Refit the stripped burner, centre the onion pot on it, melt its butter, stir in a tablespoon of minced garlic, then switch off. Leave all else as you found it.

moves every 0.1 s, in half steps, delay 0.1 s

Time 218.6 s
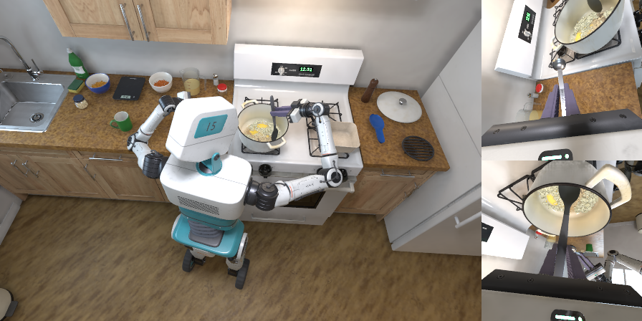C557 R543764497430556546445500416023e600764401 L453776511554564555517556419013e371790457

R419500562 L407538490481474484500e457534418
R417500559 L406538488481474484500e472538419
R416500555 L409538489483476483500e488544420
R414498551 L409538489483474483500e500544427
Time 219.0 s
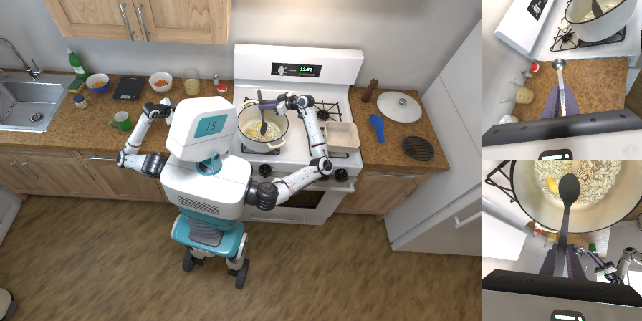C557 R527765510431556545445500416023e592763416 L432785509552564556539541418013e361799438

R411498541 L407540490481474484500e508540435
R420496525 L407540490481476484500e513536442
R477498485 L406540488483476483500e515530448
R539500445 L409540489483474483500e514526454
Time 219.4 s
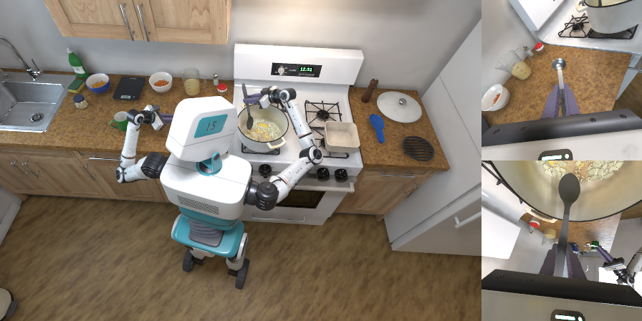C557 R508765519431556546445500417023e583761427 L412793506550565557559523423013e363808423

R578500430 L418544487480472482500e514522461
R583500434 L424552490480472482500e517520466
R584502438 L438564495486482488500
R584500438 L456572497
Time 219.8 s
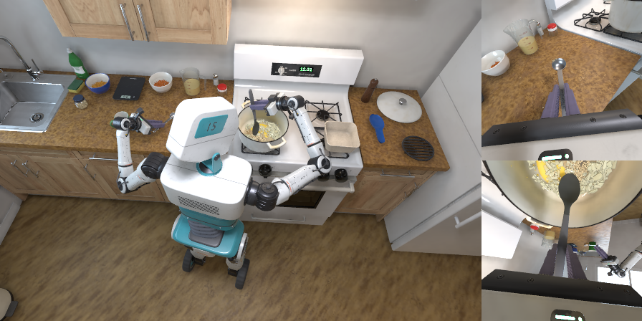C557 R518765508431555547444501417023e593764414 L395801504548566558574506433013e366813413

R586498441 L479578498
R584498453 L494578499
R571498493 L500562500
R553500541 L500542500
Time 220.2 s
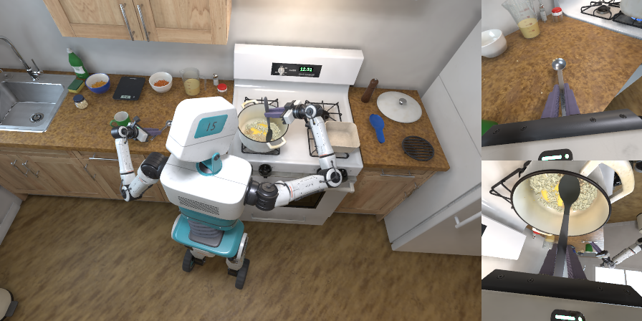C557 R539765494431555546445500417023e601764399 L387820503547566558577500436013e371818405

R516502574 L500524500
R480504590 L501512502500500500523
R453502590 L500504500
R439502583
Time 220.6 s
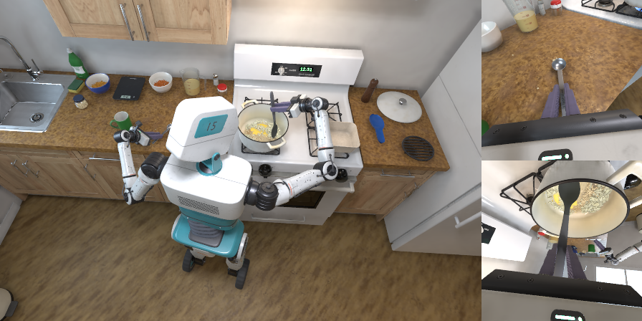C557 R543765507430556545446499416023e596763411 L387826503547567558577501437013e374819402

R424500569
R412498553
R407498534
R403496515 L500492500e503500508
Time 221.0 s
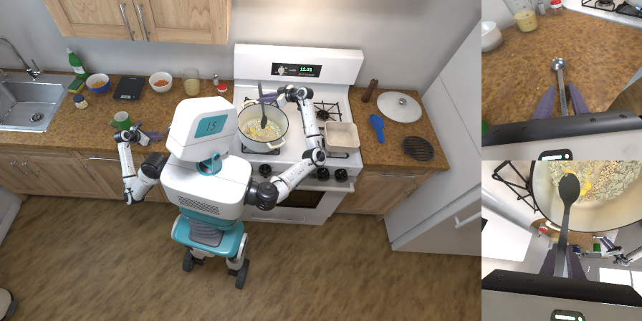C557 R527765523431556545445500416023e585760425 L387826503547567558577501437036e374819402

R405496487 L500456500e489492523
R417498459 L500422500499498498500e470482534
R450500430 L502414499496492501500e465476537
R488500410 L500424497492484503500e464472533
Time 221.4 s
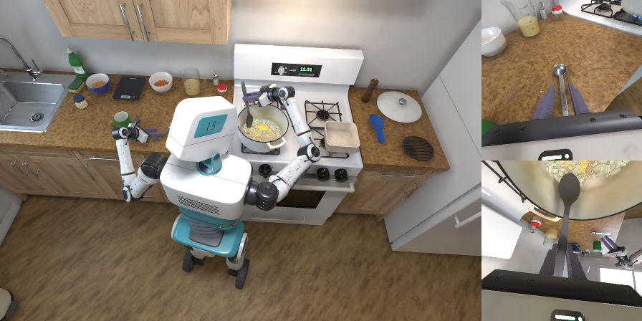C557 R509765522431556546445501417023e582761428 L387819503547566558577500437036e371817406

R524500407 L499434496489476505500e451460520
R548502412 L499442496486472505500e441448517
R566500424 L499446496486470505500e437436518
R579500434 L499446496486470505500e431420517
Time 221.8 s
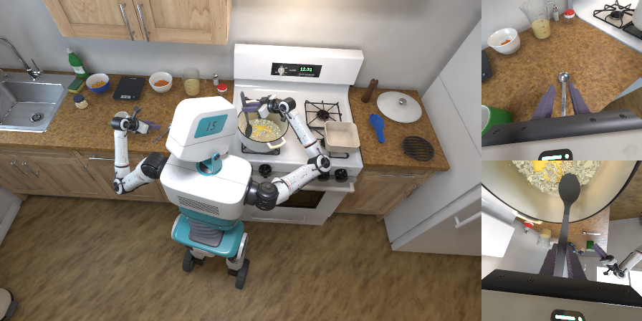C557 R508765503431555547444501417023e593763415 L387803502536572559586499449036e360808412

R590500451 L501444494485470503500e434408525
R597500468 L501444494487470502500e449412536
R601498487 L501446494488470504500
R596498508 L500444493486470505500
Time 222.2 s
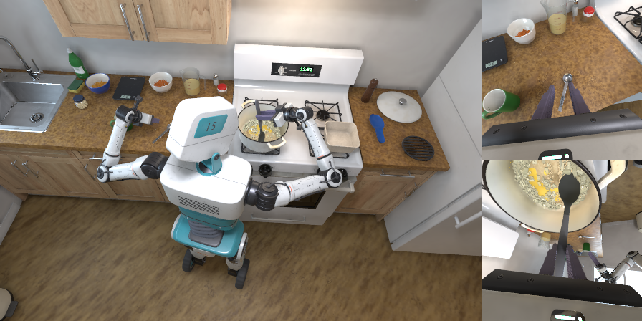C557 R528765490431555546445500417023e601764398 L387789501518580557596498473036e347789418

R575498540 L500444493485468503500
R546500568 L500448493487470502500
R496502581 L499470496492482503500
R451504579
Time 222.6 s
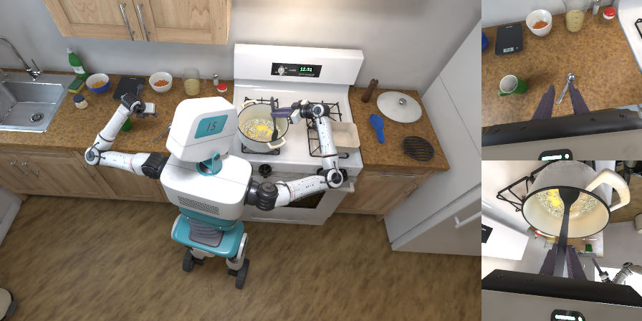C557 R545765497430556545445500416023e600763402 L387777499502586551600500496036e341766427

R426502572 L498500501
R418500563
R412500555
R409498548
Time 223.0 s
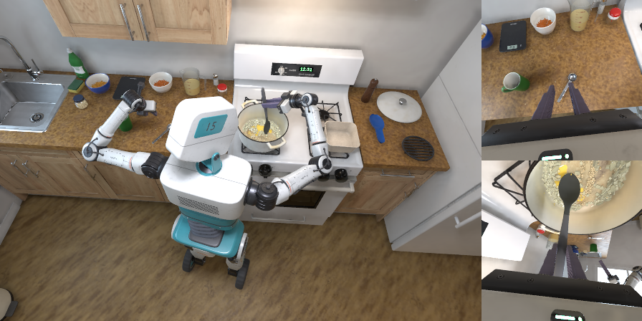C557 R531765513431556545445500416023e592762417 L387776499500587550600500499036e340763427

R405496536
R408498519
R435498477
R470498438
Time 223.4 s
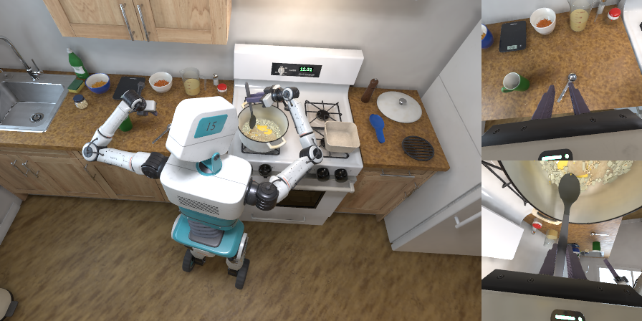C557 R513765521431556545445500416023e582760427 L387776499500587550600500499036e340763427

R518500421
R553500423
R575502430
R581500435
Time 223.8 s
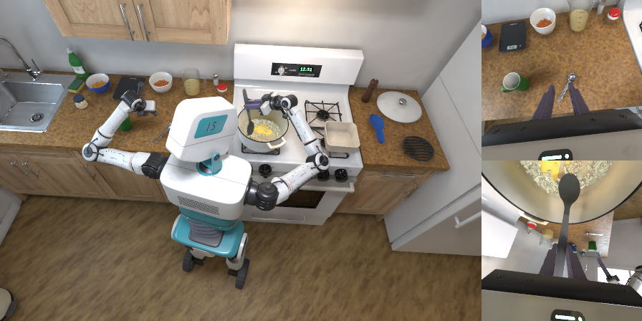C557 R511765508431555547444501417023e592763417 L387776499501586550600500499036e340763427

R584500438
R588500445
R592496464
R590494485
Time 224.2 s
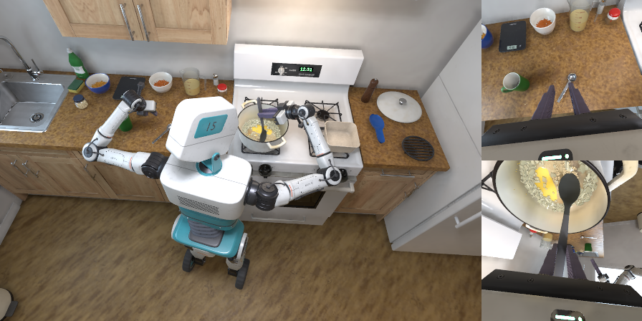C557 R531765493431555546445500417023e601764400 L387776499501586550600500499036e340763427

R555498495
R519500499
hold
hold
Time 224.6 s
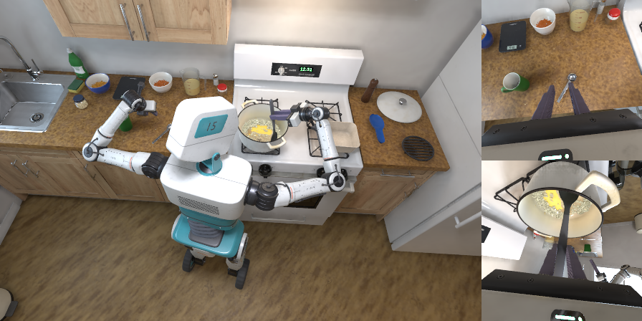C557 R543764491430555546445500416023e603763395 L387776499500586550600500499036e340763427

hold
hold
hold
R519500538
